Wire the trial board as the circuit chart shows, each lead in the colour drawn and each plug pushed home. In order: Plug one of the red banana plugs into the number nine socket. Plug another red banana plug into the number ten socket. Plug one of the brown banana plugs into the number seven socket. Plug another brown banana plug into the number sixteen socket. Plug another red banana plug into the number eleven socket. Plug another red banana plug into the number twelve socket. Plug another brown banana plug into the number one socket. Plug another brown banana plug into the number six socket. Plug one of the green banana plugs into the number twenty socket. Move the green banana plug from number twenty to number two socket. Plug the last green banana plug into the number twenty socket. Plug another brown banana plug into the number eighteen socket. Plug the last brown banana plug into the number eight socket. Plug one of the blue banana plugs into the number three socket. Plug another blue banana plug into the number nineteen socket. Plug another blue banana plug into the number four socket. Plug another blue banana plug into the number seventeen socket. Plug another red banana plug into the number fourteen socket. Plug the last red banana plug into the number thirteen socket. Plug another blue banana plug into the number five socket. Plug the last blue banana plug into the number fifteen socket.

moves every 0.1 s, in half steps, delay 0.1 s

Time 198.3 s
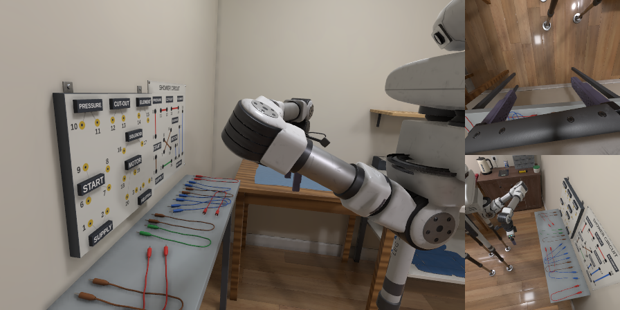C514 R548568445501600501499501400110e507515364

hold
B500499500
B500495500
B500490500
B499484500
B499479500
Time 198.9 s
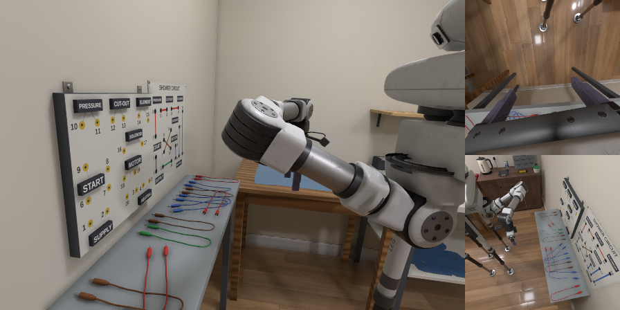C514 R548568447501600501499501400110e507515366

B499475500
B499472500
B498468500
B498465500
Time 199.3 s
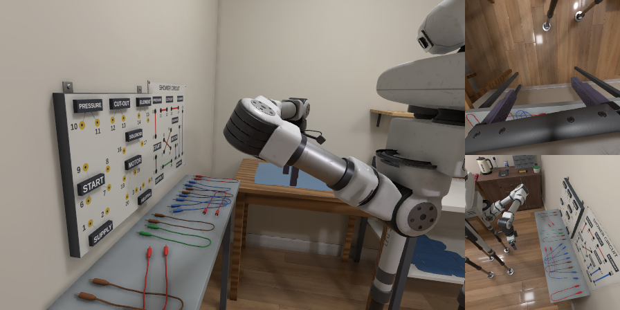C514 R549568458501600501499501400110e508515377

B498462500
B499460500
B499458500
B498458500
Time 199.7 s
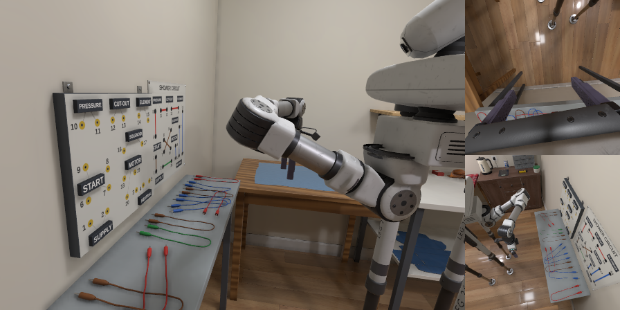C514 R550568474501600501499501400110e509515393

B498458500
B498458500
B498459500
B498460500
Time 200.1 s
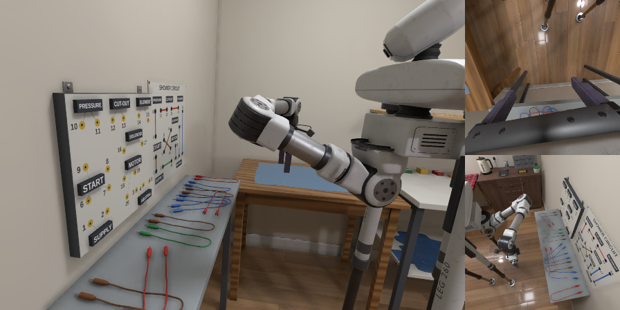C514 R551568493501600501499501400110e510515412

B498463500
B499466500
B499469500
B499473500
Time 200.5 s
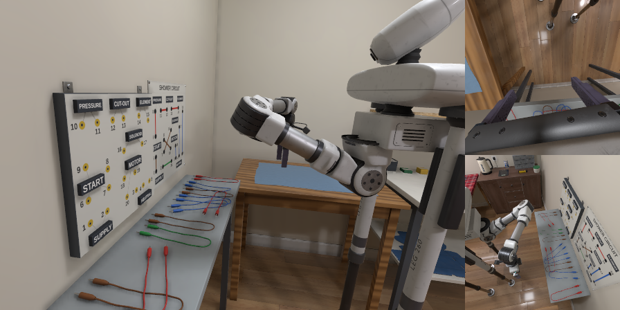C514 R552568510501600501499501400110e510515428

B499477500
B499482500
B499486500
B499491500
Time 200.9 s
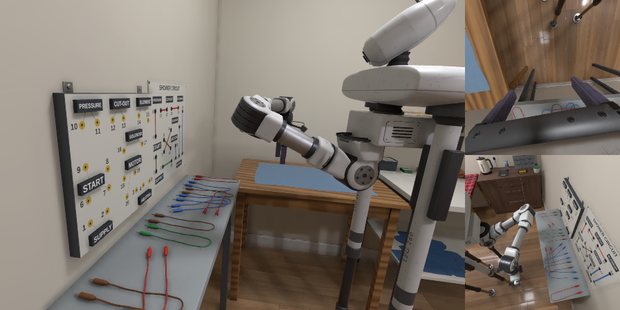C514 R552568520501600501499501400110e511515439

hold
hold
hold
hold
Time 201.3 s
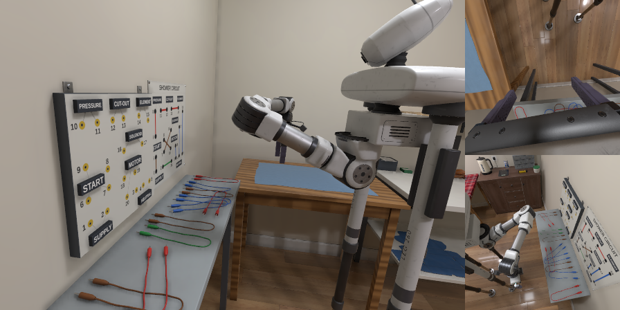C514 R552568522501600501499501400110e511515441

hold
R500496500
R500486500e500486500
R500472500e500470500
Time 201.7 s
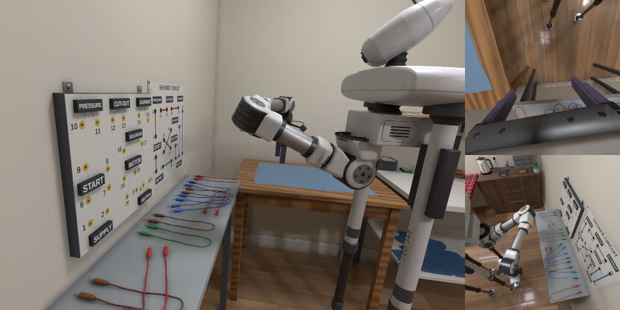C514 R552568522501600501499501400110e511515441

R500460500e500460500
R500450500e502456499
R500452500e502458499
R500460500e500462500
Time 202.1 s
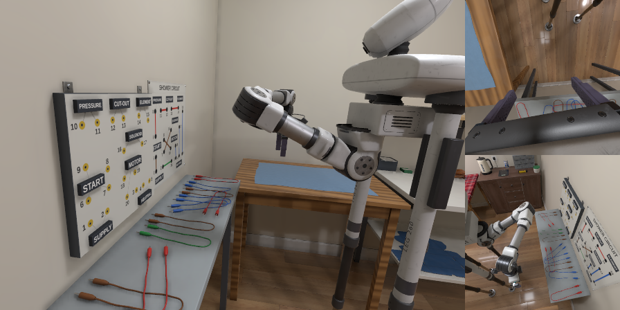C514 R552559522501600501499501400110e511507441

R500464500e498462501
R500460500e500458500
R500460500e500460500
R500462500e500462500
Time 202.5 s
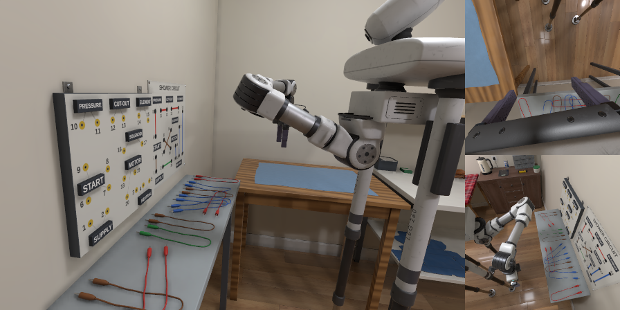C514 R552550522501600501499501400110e511498441

R500462500e500462500
R500468500e498464501
R500482500e498472501
hold
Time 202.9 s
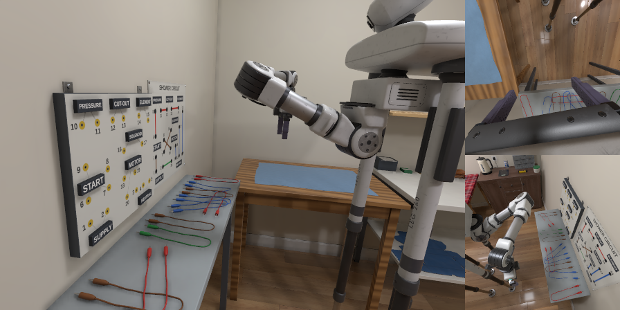C514 R552542522501600501499501400110e511489441

hold
R500498500
hold
hold
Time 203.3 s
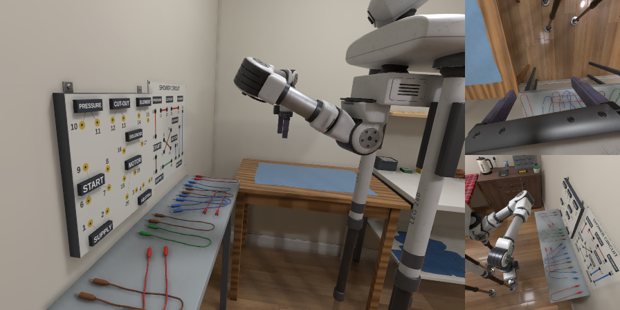C514 R552542522501600501499501400110e511488441

Re491518505
Re480546515
Re476564523
Re478572528
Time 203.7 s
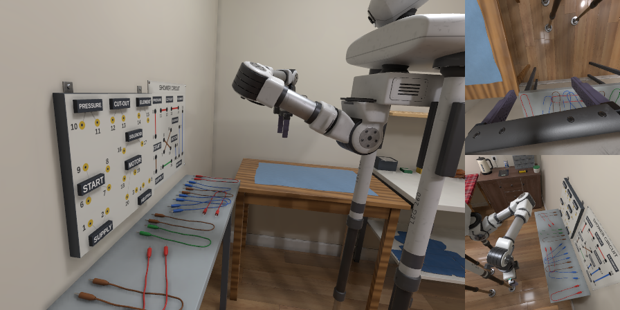C514 R553541522501600501499501400110e509492443

Re481576532
R500498500e487574536
Re488576535
Re493574536
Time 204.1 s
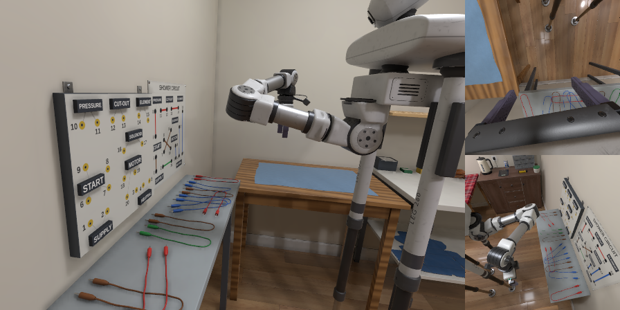C514 R552541522501600501499501400110e505509449

Re500566538
R506502492499494490500e497542503
R517504480498484473500e495504459
R526500470499472458500e494492424
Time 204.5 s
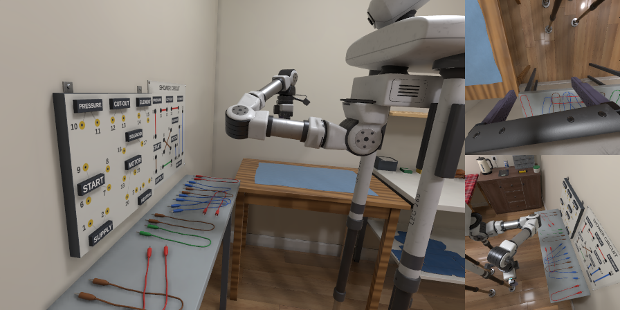C514 R553542522504600501501500400110e504522454

R532492470501460445500e495528420
R532478477502454441500
R527468485503454440500
R519456494506452441500
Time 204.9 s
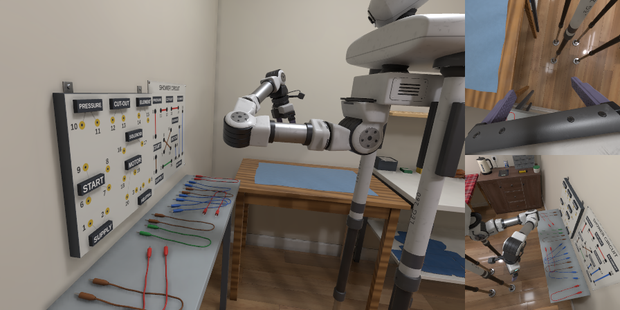C514 R559540516540592507528496404110e503527438

R509448501506450441500
R496442506507450443500
R484438509507448445500
R470434510507448445500
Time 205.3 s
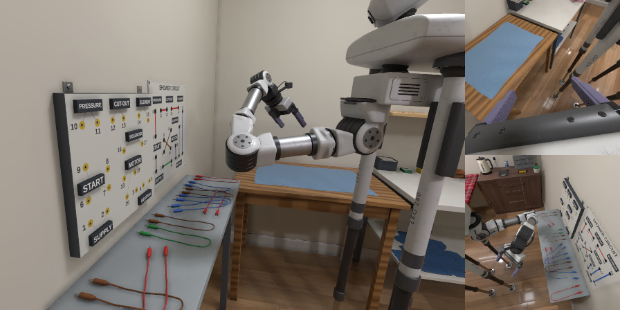C514 R561529516568566532556481420110e507541424

R455430511508448447500
R440430509508446447500
R430432504510444446500
R416436494510444448500
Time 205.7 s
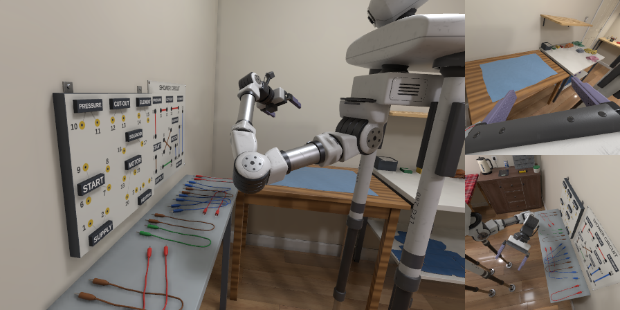C514 R551513518569534563572458444110e513551411

R405440487510446448500
R396446477510446448500
R388452467510446448500
R383458452510446448500
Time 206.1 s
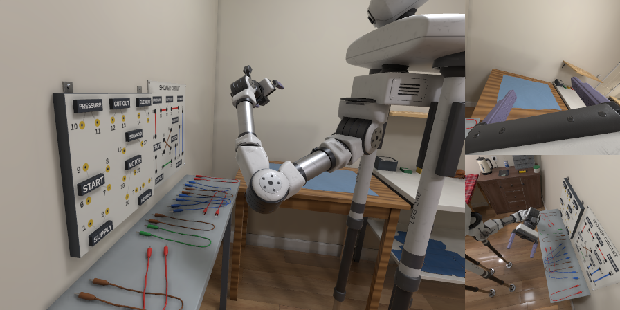C514 R531500514545505589567433470110e523557397

R380468441510446446500
R382478429512446448500
R385486420512448448500
R392498409512452448500
